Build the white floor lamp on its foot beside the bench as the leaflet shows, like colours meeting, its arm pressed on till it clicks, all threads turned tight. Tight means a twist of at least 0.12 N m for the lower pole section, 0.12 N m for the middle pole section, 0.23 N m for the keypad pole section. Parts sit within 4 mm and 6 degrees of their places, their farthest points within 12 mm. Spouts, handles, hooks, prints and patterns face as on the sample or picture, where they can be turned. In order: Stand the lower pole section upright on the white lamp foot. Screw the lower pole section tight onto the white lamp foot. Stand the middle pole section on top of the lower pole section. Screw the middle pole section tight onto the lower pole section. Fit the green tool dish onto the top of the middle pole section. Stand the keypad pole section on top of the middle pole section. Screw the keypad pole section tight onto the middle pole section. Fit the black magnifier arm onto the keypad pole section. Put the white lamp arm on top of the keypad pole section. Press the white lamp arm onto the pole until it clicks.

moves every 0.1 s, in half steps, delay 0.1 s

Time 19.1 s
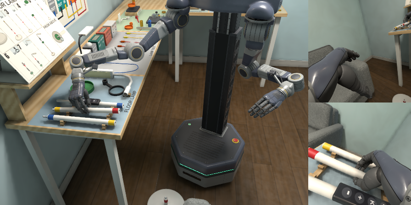C536 R415684494530592475482479404019t515529624i523563625m506563626r490540560l479540554e470646566 L611691488437577493553550568096t515512623i521394624m504394625r487393622l472396602e628684574

R540426502504502514500
R557438504506500521500
R570452504505500525500r500501499l500501499
R586470504507502526500
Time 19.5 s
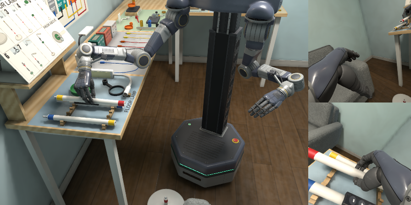C536 R425671495517596478484481403019t515529624i524563625m507563626r490541557l479540552e477656565 L611691488437577493553550568096t515512623i521394624m504394625r487393622l472396602e628684574

R597484506508502531500
R605500505507502532500t503527490m499485493r499501499l500501499
R605510505507502532500
R601522507510502532500
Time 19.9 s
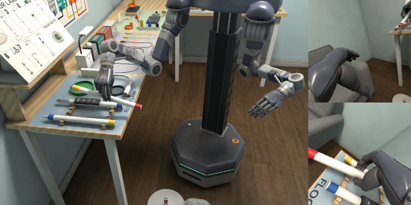C536 R445670496494598483486483402019t515529624i524563625m507563626r490542556l478541551e491671567 L611691488437577493553550568096t515512623i521394624m504394625r487393622l472396602e628684574

R599532507510502532500
R597540509507502532500
R594546509507502532500
R592550509508502531500
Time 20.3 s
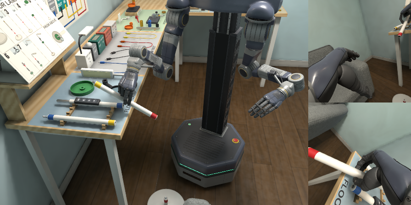C536 R466678497469595490488486402019t516529624i524563625m507562626r490542556l478542551e507683576 L611691488437577493553550568096t515512623i521394624m504394625r487393622l472396602e628684574

R586556510510502532500
R582562511509502533500
R579566512507502532500
R575570511507502532500
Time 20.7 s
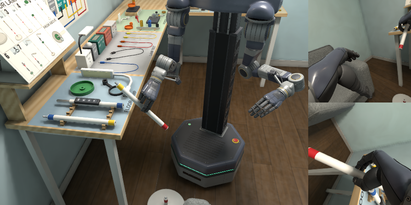C536 R485691499447585497489490401019t516529624i524563625m507562626r490542556l478542551e521689590 L611691488437577493553550568096t515512623i521394624m504394625r487393622l472396602e628684574

R569576511509502533500
R562580513510502532500
R557584514509502533500
R551588514507502532500
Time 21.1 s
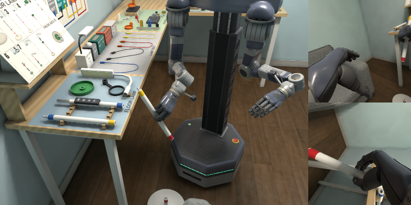C536 R499709502428569503490494401018t516529624i524563625m507562626r490542556l478542551e527690600 L611691488437577493553550568096t515512623i521394624m504394625r487393622l472396602e628684574

R542592515507502532500
R531592516507502532500
R520590517508504531500
R510574513508504528500
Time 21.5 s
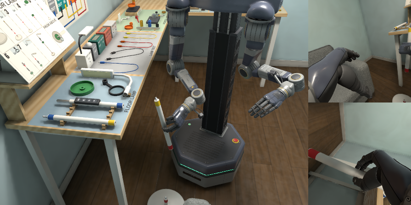C536 R507729505413549508489498401018t516529624i524563625m507562625r490542556l478542551e526690600 L611691488437577493553550568096t515512623i521394624m504394625r487393622l472396602e628684574

R501550508506502524500
R498526506504500517500t500527490r500501500
hold
hold
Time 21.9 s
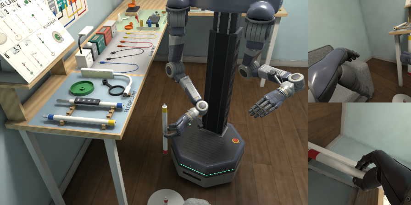C536 R507738506407534511488500401018t516529624i524563625m507562625r490542556l478542551e525690592 L611691488437577493553550568096t515512623i521394624m504394625r487393622l472396602e628684574

R499498502
hold
R499500502 L499500502
R500504503e500506497 L500506503e500506500
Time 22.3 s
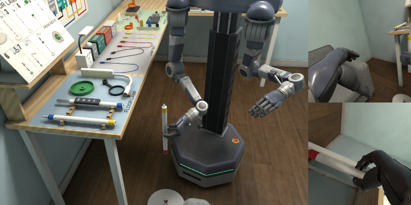C536 R507738506407534511488500401018t516529624i524563625m507562625r490543556l478542551e525690592 L611691488437577493553550568096t515512623i521394624m504394625r487393622l472396602e628684574

R502510501e498514499 L500512503e500514500
R502518501e500522500 L500518503e500522500
R502524501e500528500 L500526503e500530500
R500532503e500536500 L500532503e500536500
